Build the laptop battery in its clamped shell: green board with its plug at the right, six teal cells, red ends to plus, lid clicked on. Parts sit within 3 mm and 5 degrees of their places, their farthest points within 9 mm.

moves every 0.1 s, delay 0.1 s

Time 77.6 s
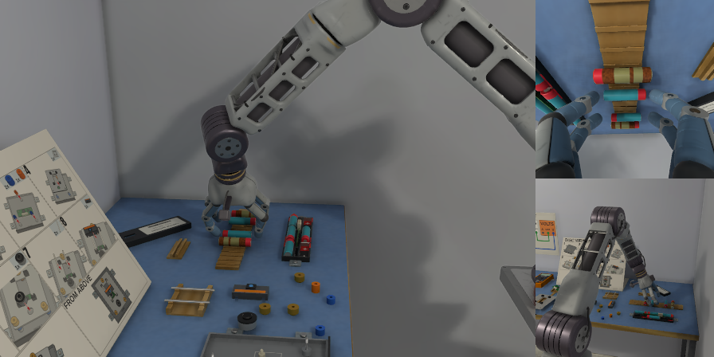C518 R486617517506588547401500512069t518457646i518543647m482543647r482458646e552502467

Rt500505500i500495500m500495500r500505500
Rt500502500
R500499500t500510499i500486498m500486498r500514499
R500494500t500518496i500473493m500474493r500526494
R500489500t500523494i500468490m500471491r500529491
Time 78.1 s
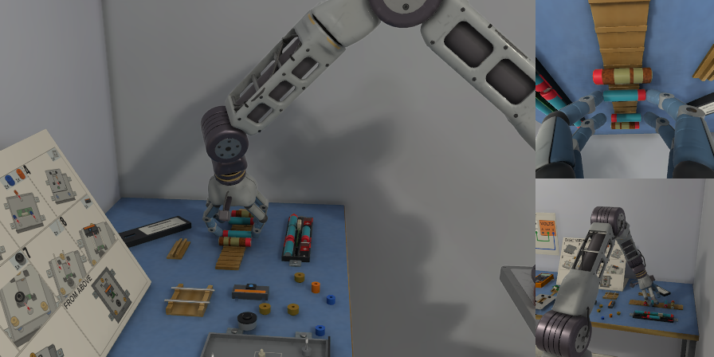C518 R486618517506588547401500512057t518464646i518536647m482534646r482466646e552502467

R503485499499504501500t500516497i500477495m500488497r500512497
R507484498497508501500t500511498i500484497m500506503r500494503
R511488496496513502500t500507499i500489499m500515506r500485506
R514493495495516502500t500505499i500492499m500515504r500485504
R516497495494517503500t500503499i500494499m500512502r500488502
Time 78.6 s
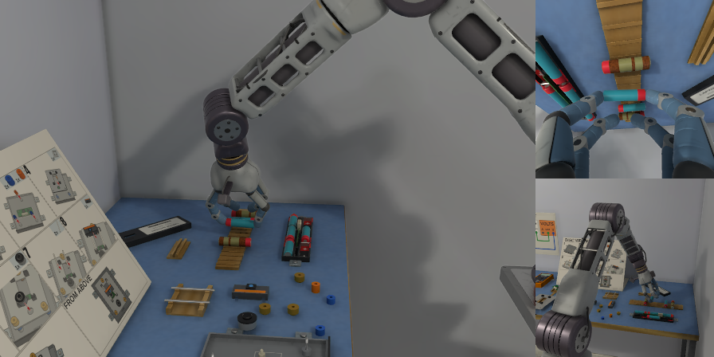C518 R489611516509590543403498523055t518464646i518536647m482519644r482481644e556498467

R516499495495518503500t500502500i500496499m500509501r500491501
R515500495495518503500t500502500i500498500m500507501r500493501
R515501494495517504500t500502500i500499500m500505501r500495501
R516500494496517504500i500498500m500502500r500498500
R516501494496517504500t500505499i500493499m500497499r500503499
